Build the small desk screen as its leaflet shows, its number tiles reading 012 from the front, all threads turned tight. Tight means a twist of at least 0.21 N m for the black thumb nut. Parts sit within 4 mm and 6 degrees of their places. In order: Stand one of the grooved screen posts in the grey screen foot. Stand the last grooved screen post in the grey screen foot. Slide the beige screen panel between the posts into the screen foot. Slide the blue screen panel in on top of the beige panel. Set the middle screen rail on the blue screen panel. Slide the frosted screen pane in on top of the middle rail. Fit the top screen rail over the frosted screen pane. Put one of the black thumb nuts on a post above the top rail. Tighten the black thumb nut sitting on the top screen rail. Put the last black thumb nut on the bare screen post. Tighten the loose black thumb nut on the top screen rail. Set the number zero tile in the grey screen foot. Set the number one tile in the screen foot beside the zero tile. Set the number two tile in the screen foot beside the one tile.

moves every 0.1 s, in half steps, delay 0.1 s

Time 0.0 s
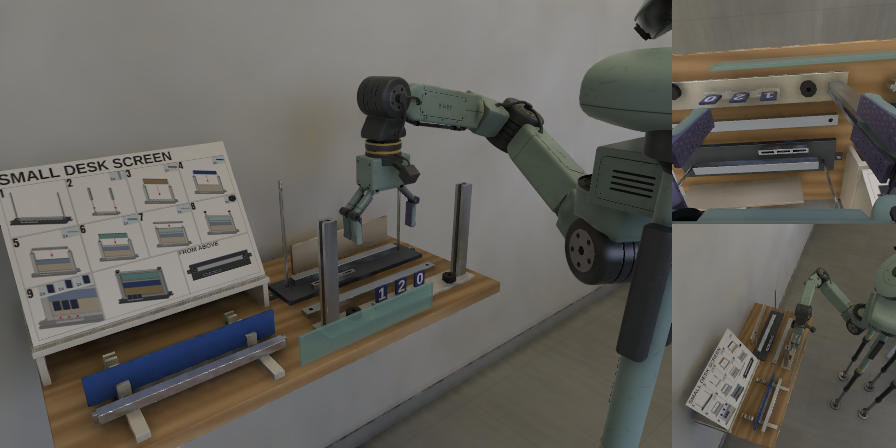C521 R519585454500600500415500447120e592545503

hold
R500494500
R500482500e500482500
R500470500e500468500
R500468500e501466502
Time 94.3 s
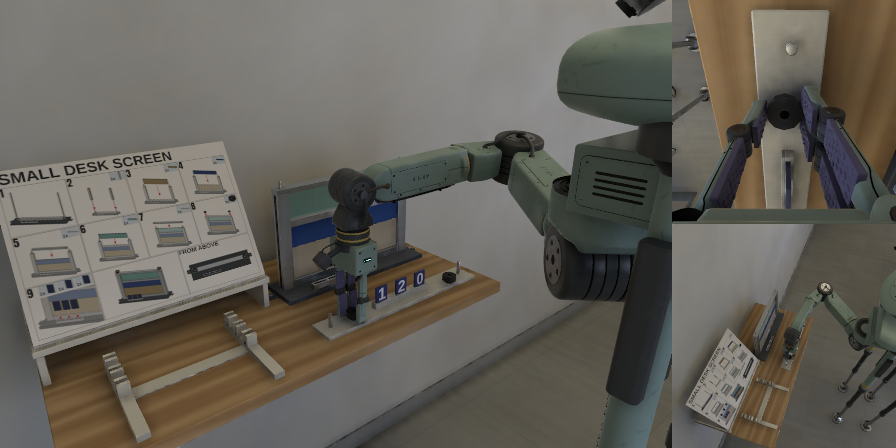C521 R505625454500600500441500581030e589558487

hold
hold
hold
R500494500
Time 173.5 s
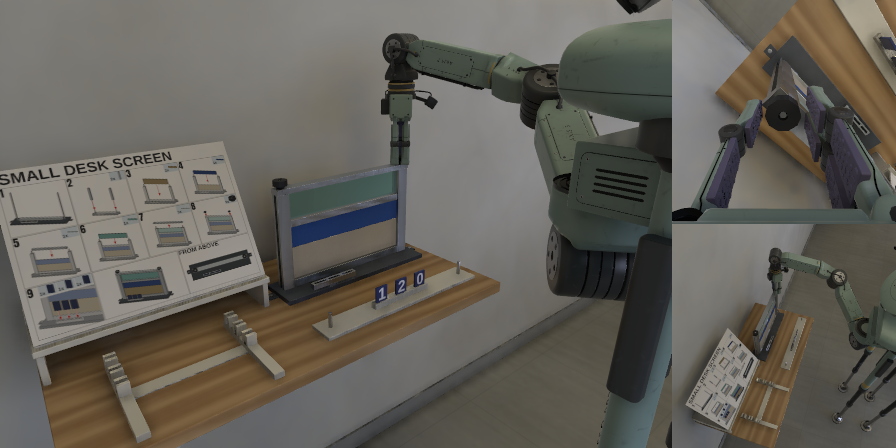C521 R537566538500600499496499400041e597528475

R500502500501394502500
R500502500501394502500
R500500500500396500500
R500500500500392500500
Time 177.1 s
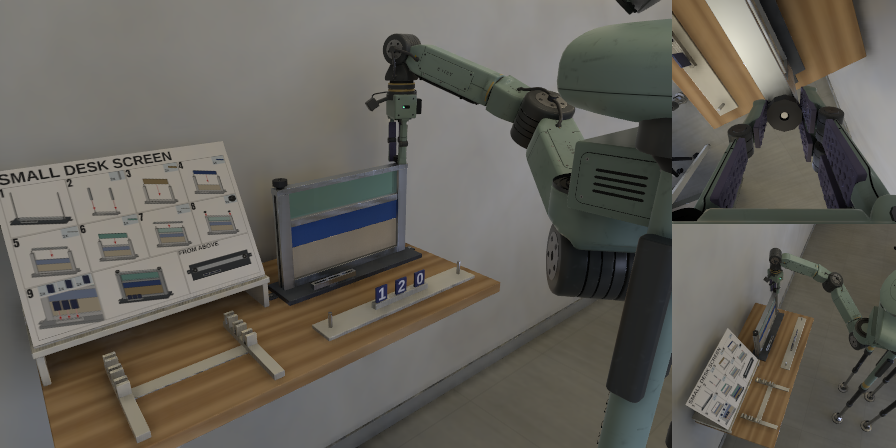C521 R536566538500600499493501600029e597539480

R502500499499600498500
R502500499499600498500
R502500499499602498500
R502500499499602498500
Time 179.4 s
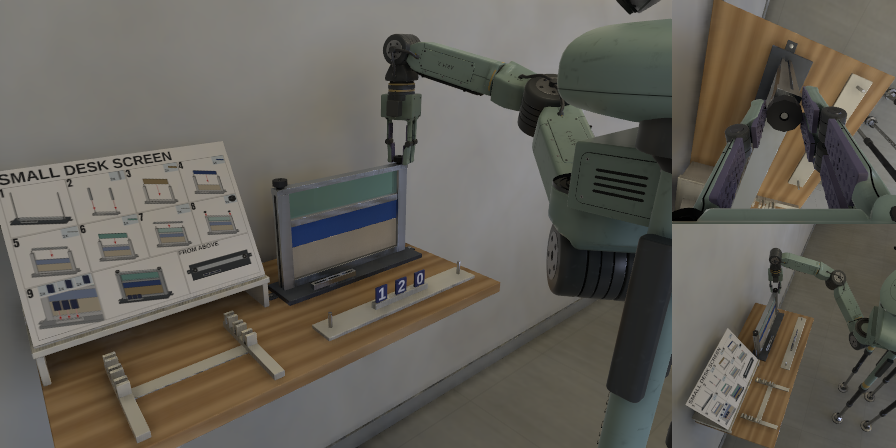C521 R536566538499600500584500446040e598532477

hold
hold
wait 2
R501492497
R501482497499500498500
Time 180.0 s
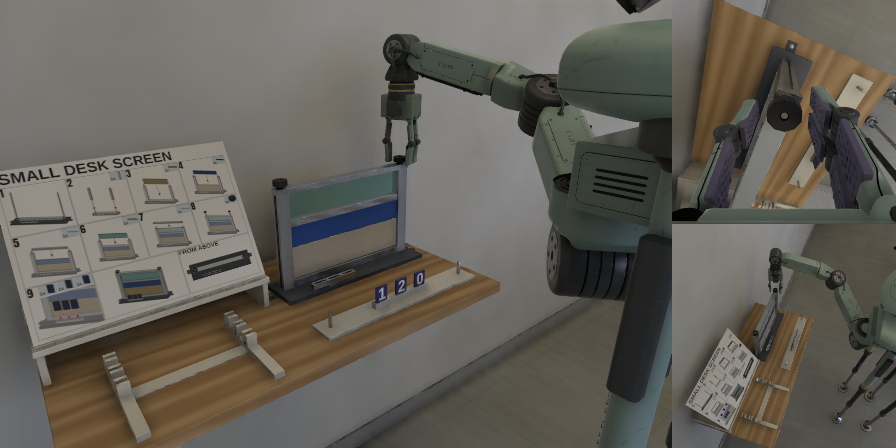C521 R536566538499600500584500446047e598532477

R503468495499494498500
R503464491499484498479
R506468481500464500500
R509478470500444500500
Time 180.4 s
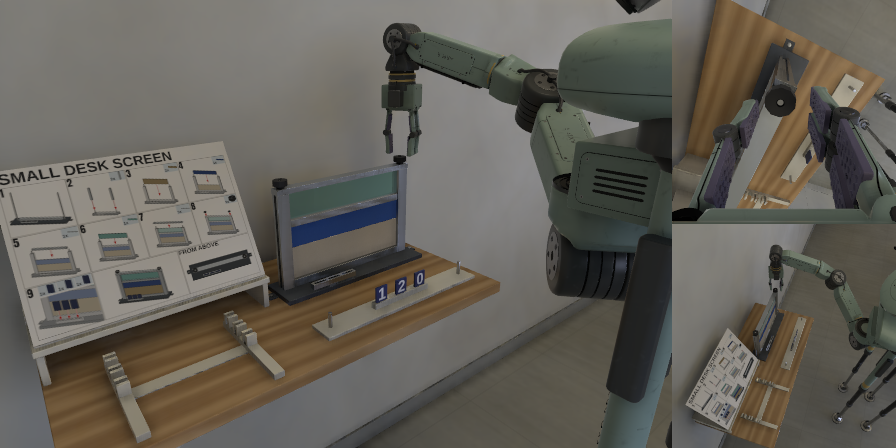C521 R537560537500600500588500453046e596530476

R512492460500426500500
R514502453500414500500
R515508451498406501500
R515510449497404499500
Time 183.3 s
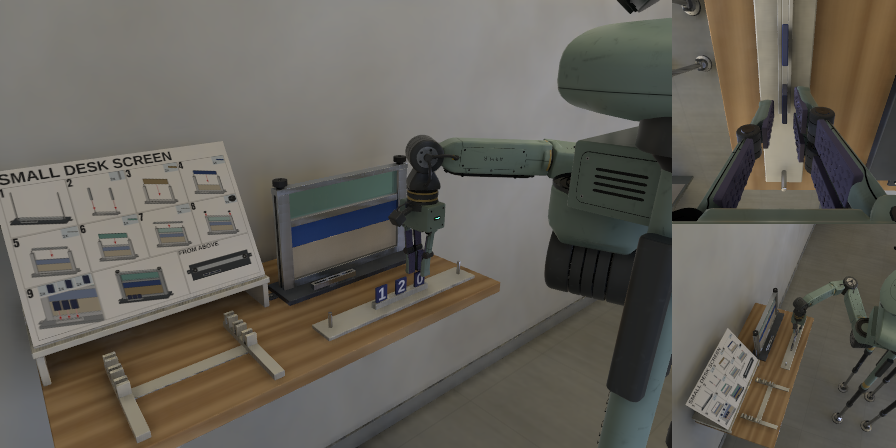C521 R541616483500600499441500580018e632561475

R500516500
R500506500
hold
hold
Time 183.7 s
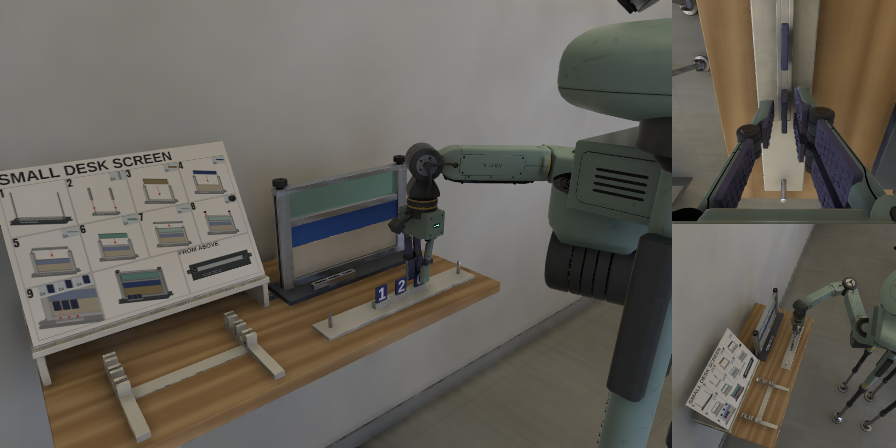C521 R541619483500600500441500580018e632563476

hold
R500500500500500500481
hold
hold
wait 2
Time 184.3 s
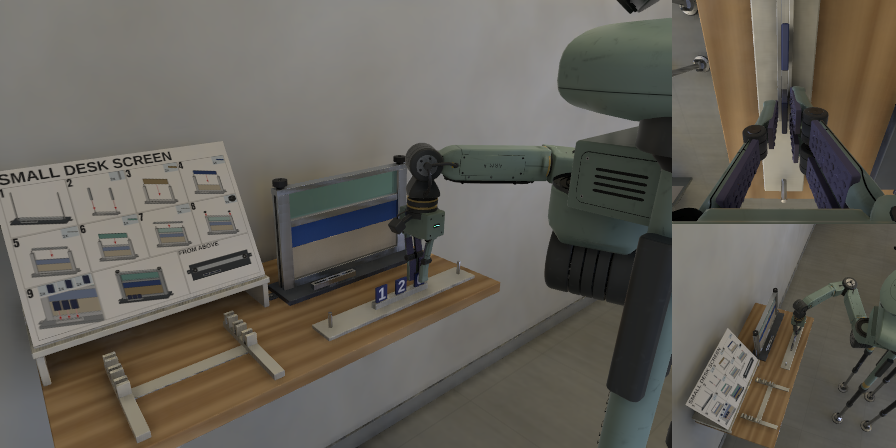C521 R541619483500600500441500580006e632563476

hold
hold
hold
R500494500
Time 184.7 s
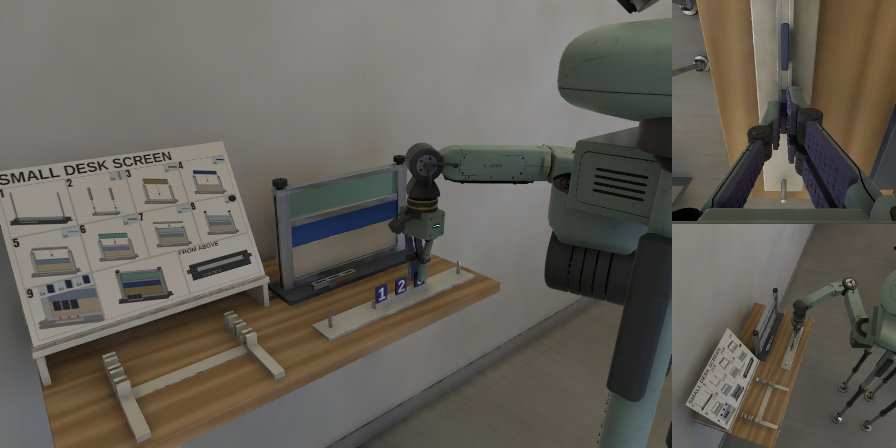C521 R541619483500600500441500580004e632563476

R500486500
R500472500
R498456501
R489446499
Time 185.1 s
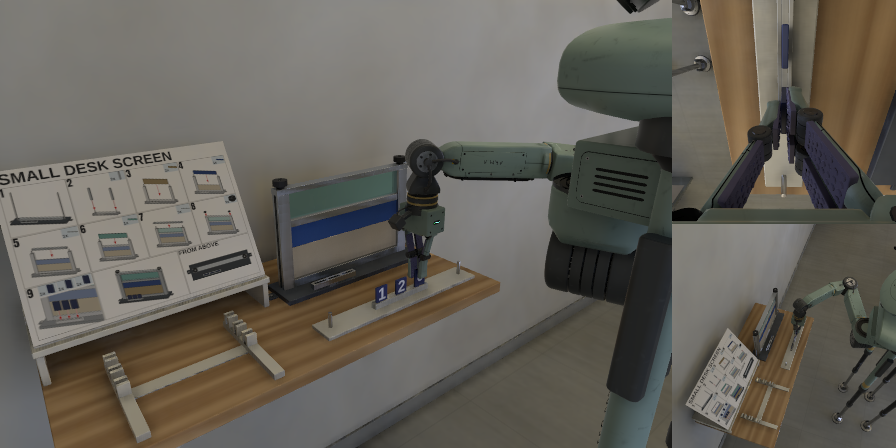C521 R541616483500600500441500580004e632562475

R476442497501500502500
R454454494503500503500
R429470490505500503500
R408484489506500504500
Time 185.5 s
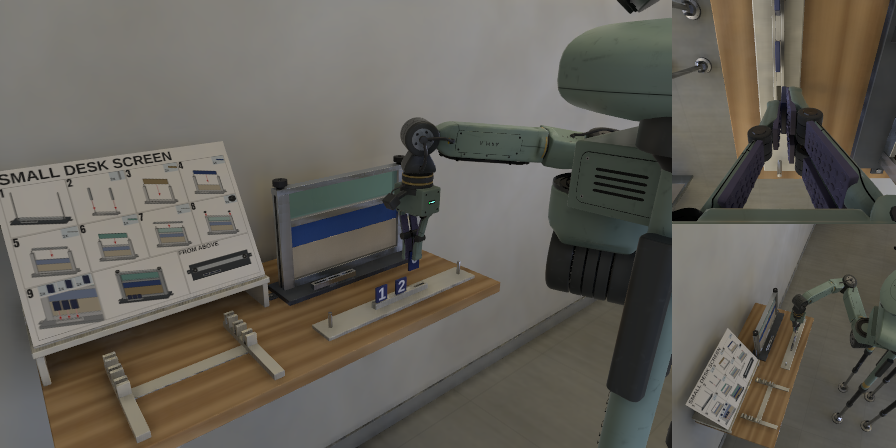C521 R537605482498600501441499581004e627556477

R395494489506500506500
R395500489508500506500
R395502489508500506500
R398502492508500506500
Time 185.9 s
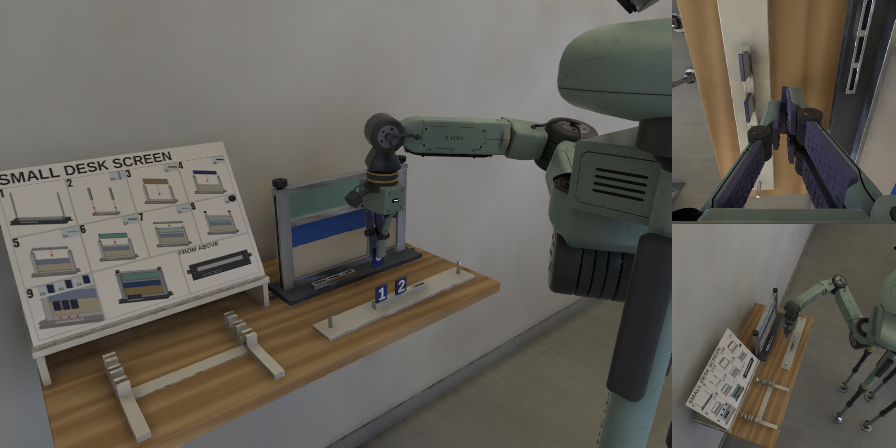C521 R516603479496600505441494580004e608552483

R405504500506500506500
R418512513504500505500
R433518527
R451524535498500501500
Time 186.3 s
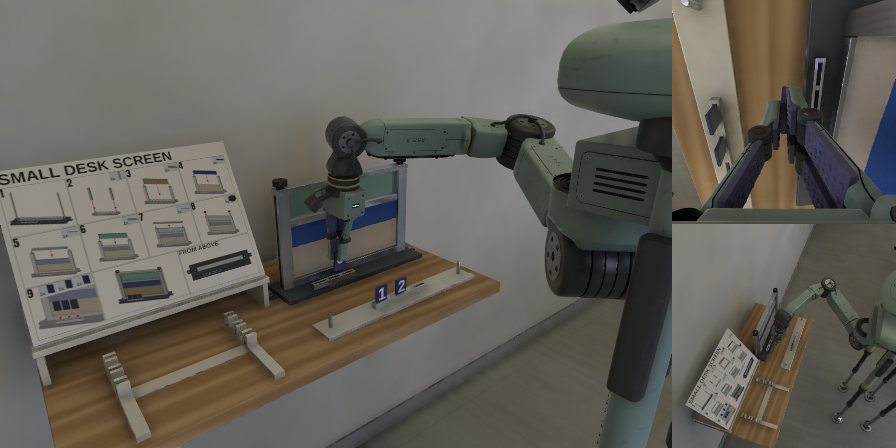C521 R497604479493599509441489580004e590551485

R466528537497500499500
R478532530497500497500
R487528519497500499500
R493524511497500499500
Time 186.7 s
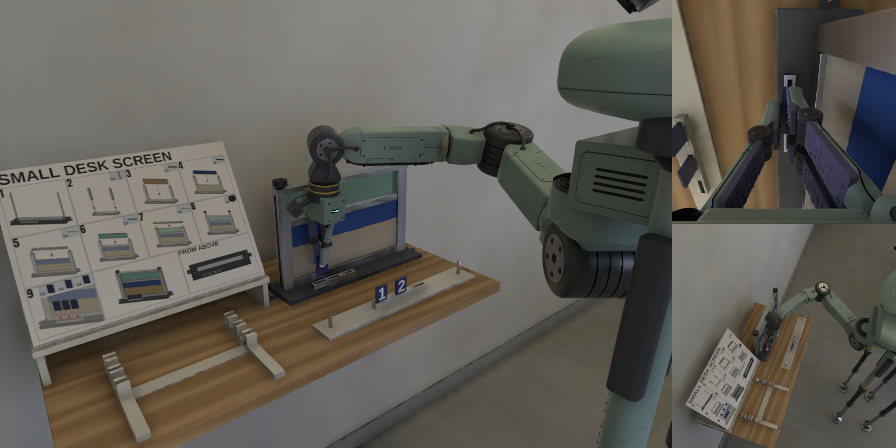C521 R488610485494600507441491580004e582554486

R497514505
R499508503
hold
hold
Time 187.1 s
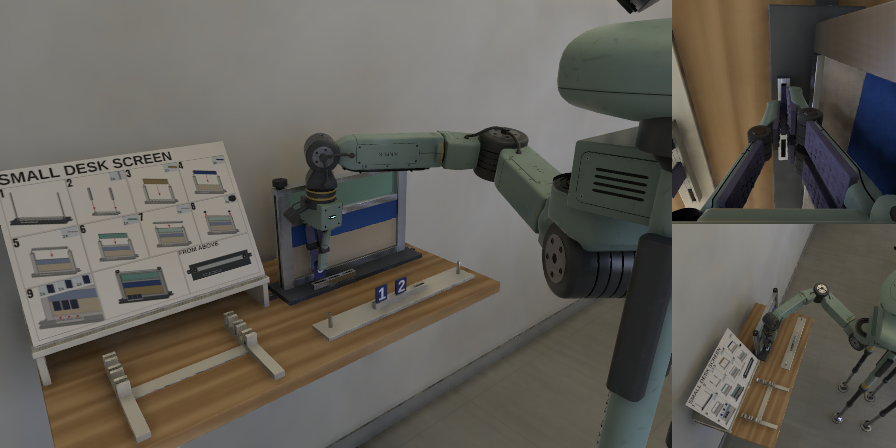C521 R487613487495600506441493580004e581556486

hold
R500502500
R500504500499502498500
R497508499499502496500
R497508499
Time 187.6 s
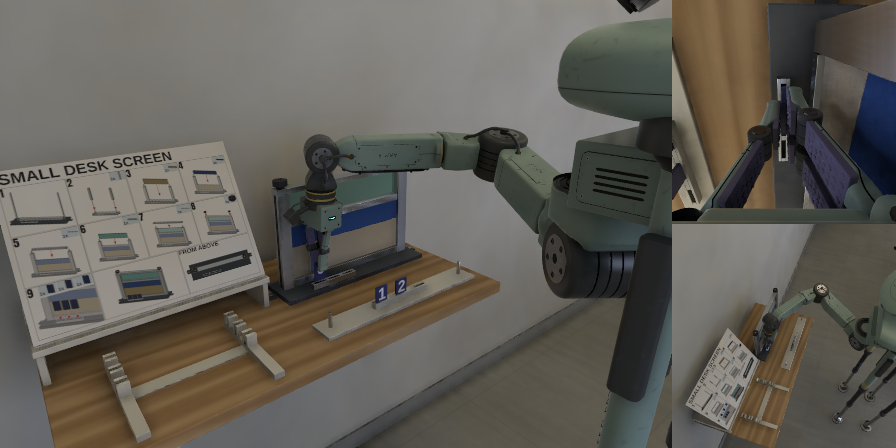C521 R487614487496600505441493581004e580556486

R500510500
R503510501
R500510500
R500510500
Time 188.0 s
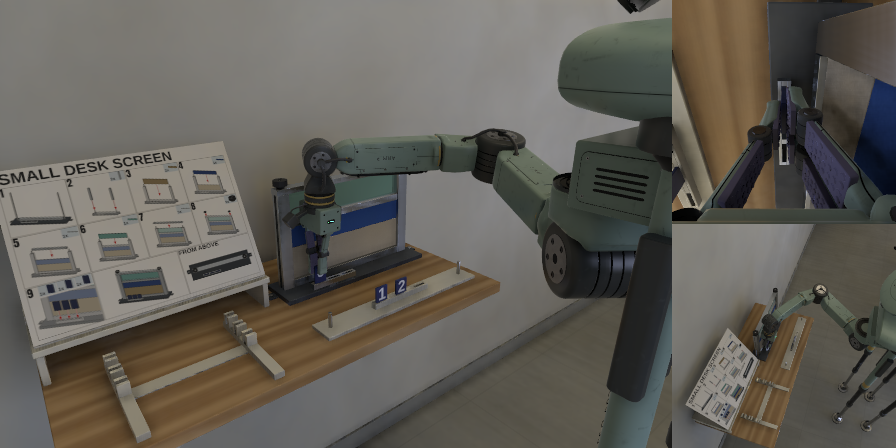C521 R487616487497600505441494581004e580557487

R500510500
R500510500
R500508500498500501500
hold
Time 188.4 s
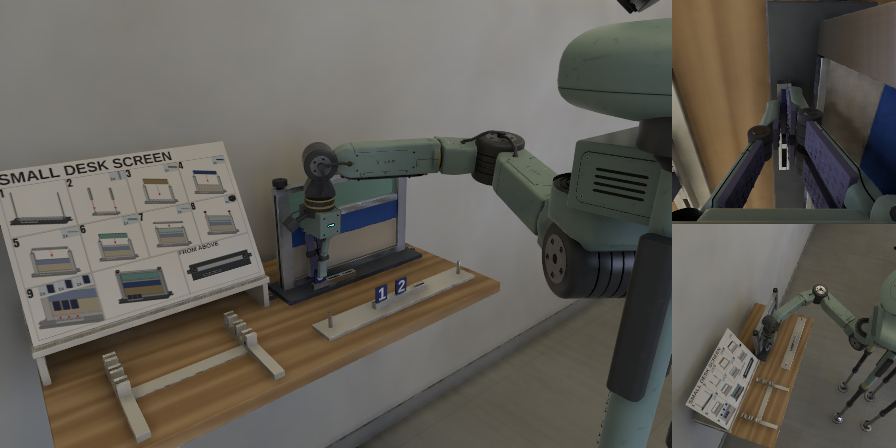C521 R487618487496600505441494581004e580558487

hold
R500500500500500500515
hold
hold
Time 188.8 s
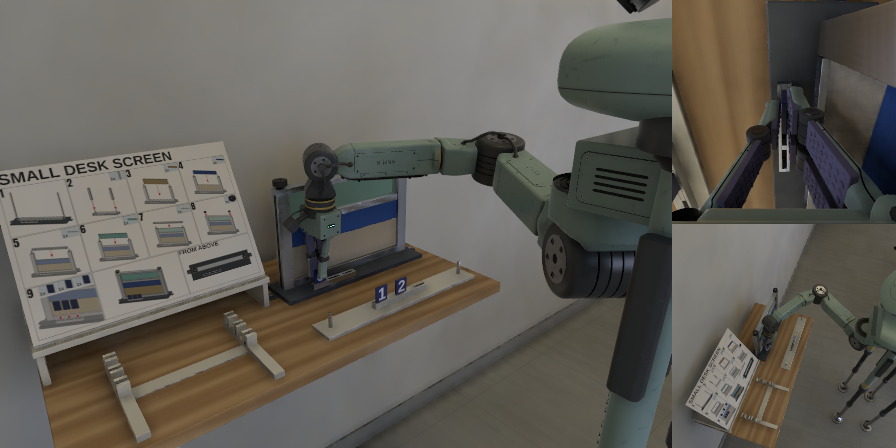C521 R487618487496600505441494581009e580558487

hold
hold
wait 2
R500492500
R501484497
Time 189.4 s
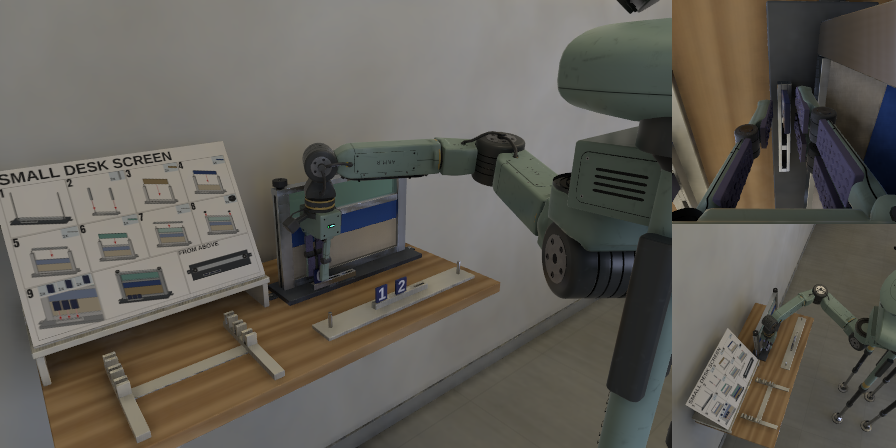C521 R487618487496600505441494581021e580558487

R504470494
R509460489503500501506
R518452477505500503500
R532452464505500503500
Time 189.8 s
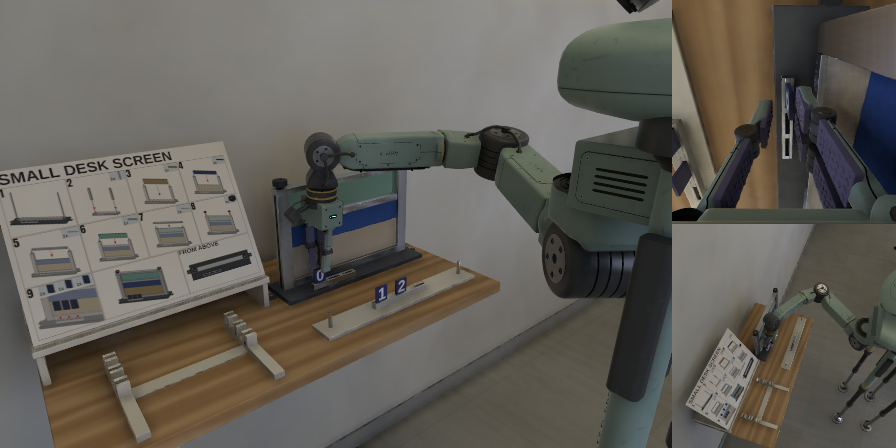C521 R488612485495600506441492581023e581555486

R551464451
R568482446
R584500447495500497500e572504495
R591510451489500493500
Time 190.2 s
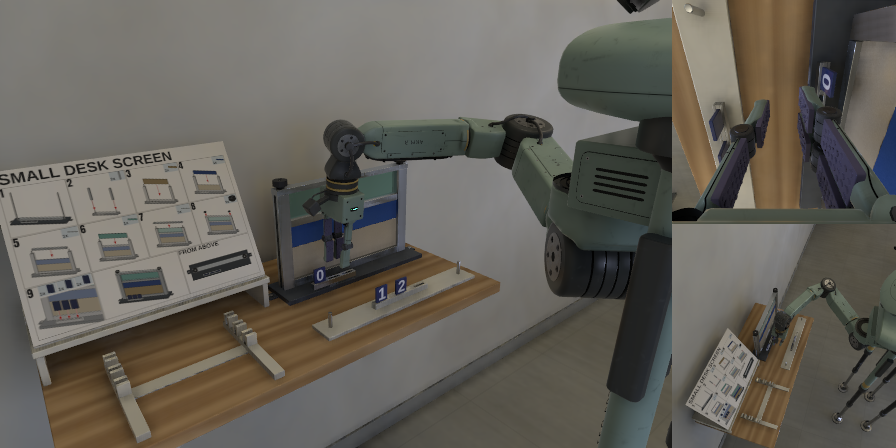C521 R500605475494599508441490580027e591550485

R585514459489500491500
R569512467489500493500
R551510475492500494500
R533508485494500496500
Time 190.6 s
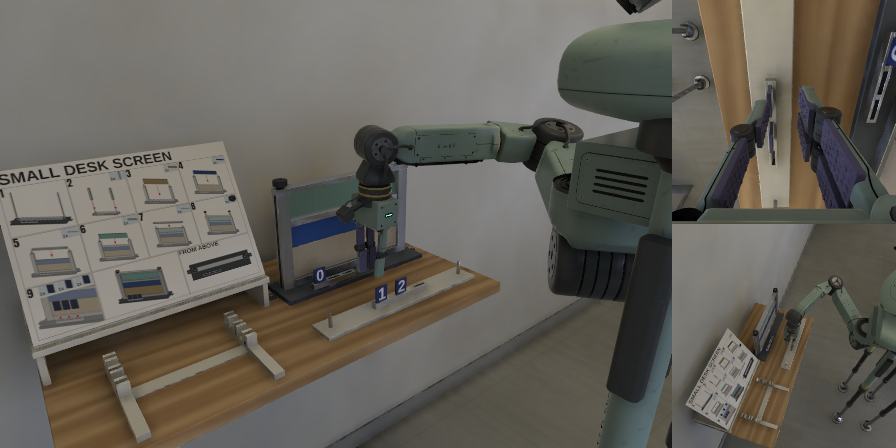C521 R516608468498600502441498581027e605552484

R516504492
hold
hold
hold
R501506502
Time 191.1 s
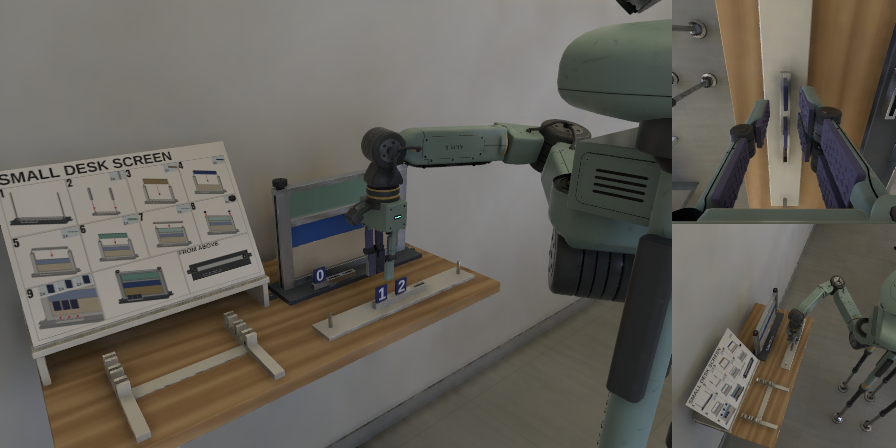C521 R520608466500600500441500581027e608553483

R501514502500500500492
R501526502
R501534502
R501538504
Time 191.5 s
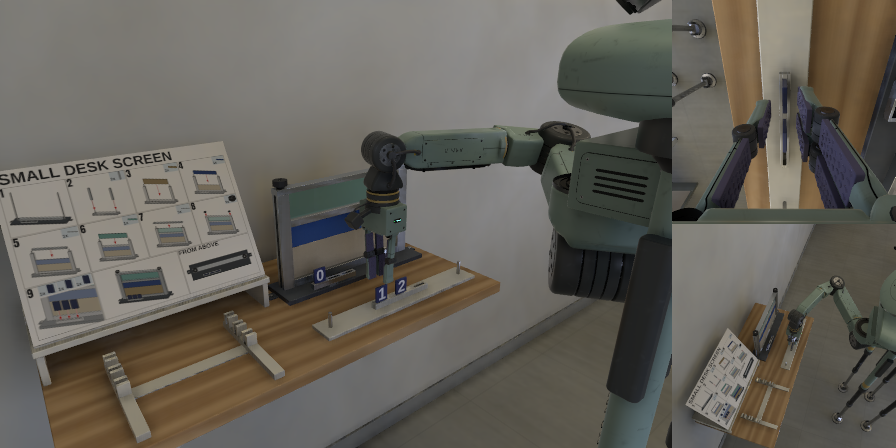C521 R520611466500600500441500581021e609554483

R501538502
R501528502
R500516500
R500506500
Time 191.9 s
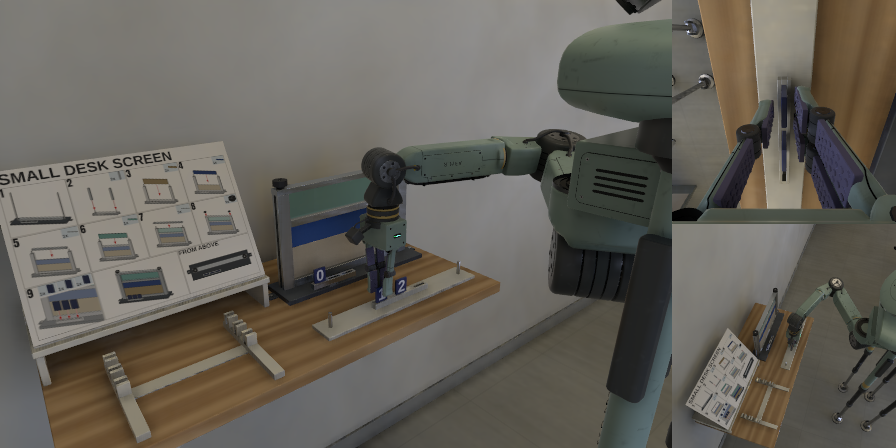C521 R520619467500600500441500581019e609558484

hold
hold
R500500500500500500481
hold
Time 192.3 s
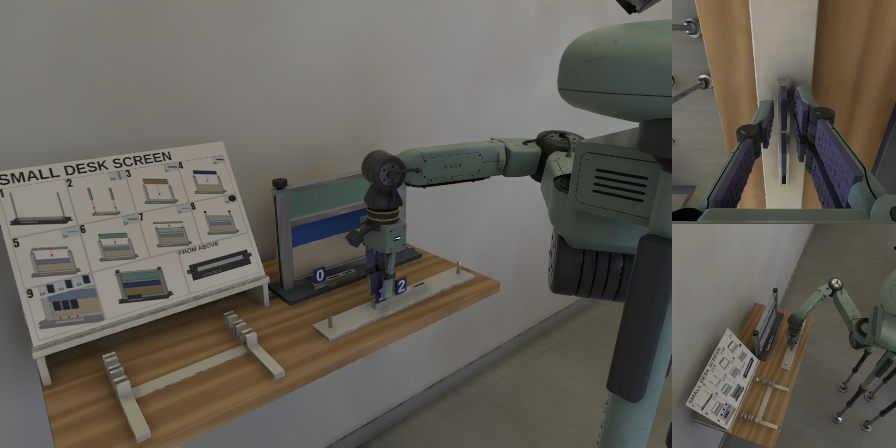C521 R520619467500600500441500581019e609558484

hold
hold
hold
hold
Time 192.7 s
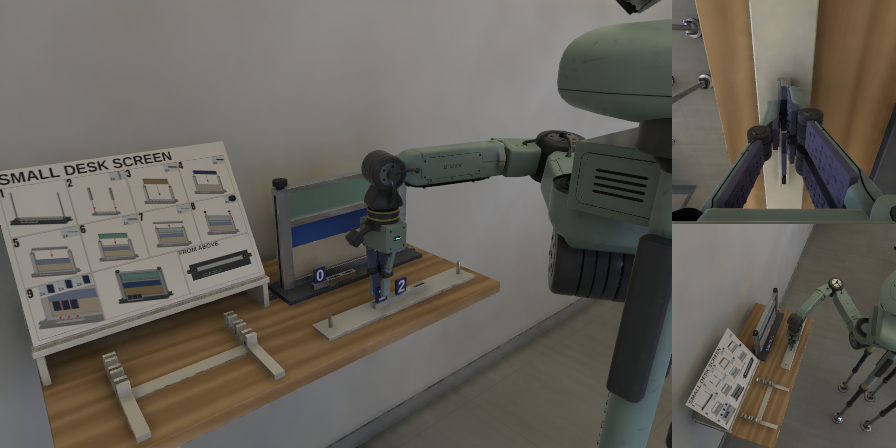C521 R520619467500600500441500581004e609558484

hold
hold
R500496500
R500488500
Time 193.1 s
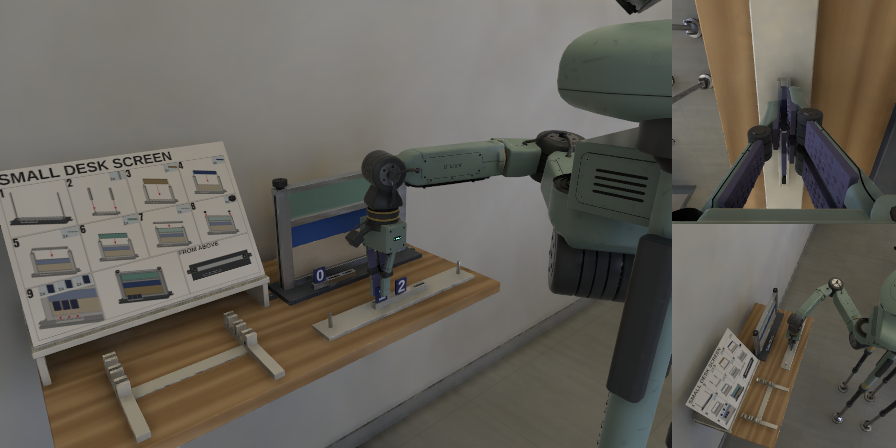C521 R520619467500600500441500581004e609558484

R500472500
R499456503
R494444506
R482444516503500501500
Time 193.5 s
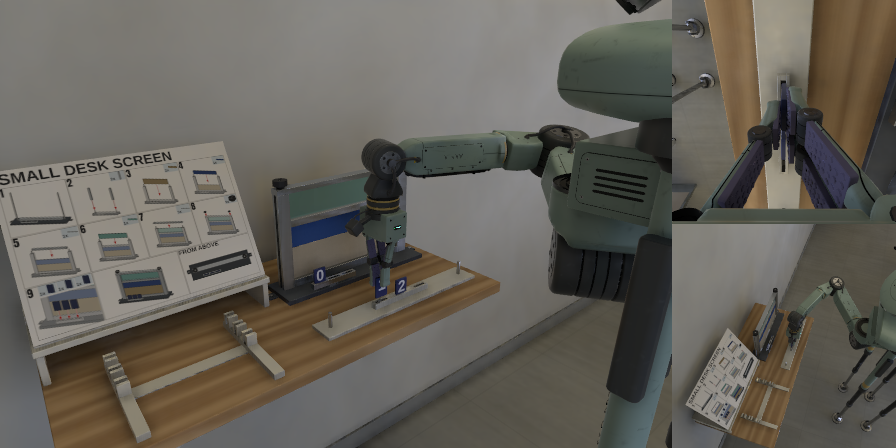C521 R520612467500600500441500581004e609555484

R466452530508500504500
R451470548511500507500
R440486560511500509500
R437500563511500507500
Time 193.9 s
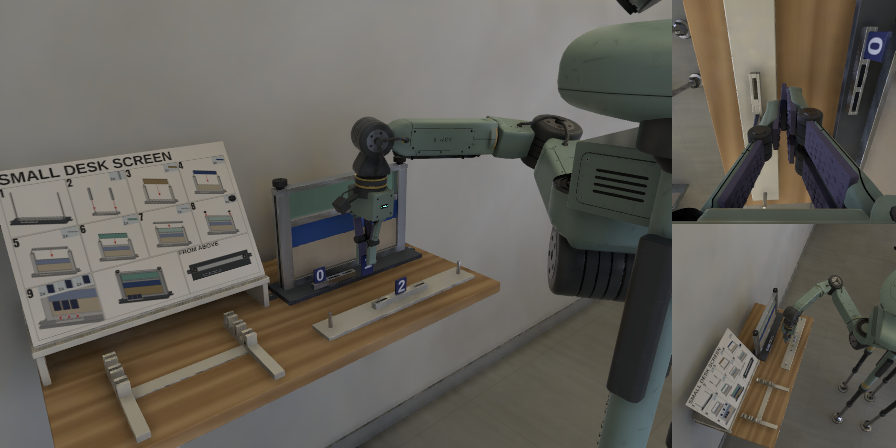C521 R512604474497600505441494581004e604551484

R441510564508498506500
R449518561
R459524554501500502500
R468530542497500499500
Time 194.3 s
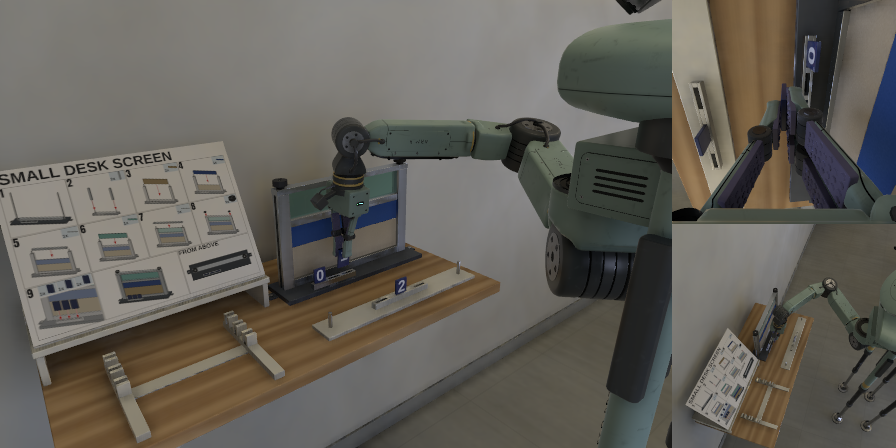C521 R500606487494599508441490580004e595552485

R478532528
R487528517497500499500
R495522510
R497516505497500499500
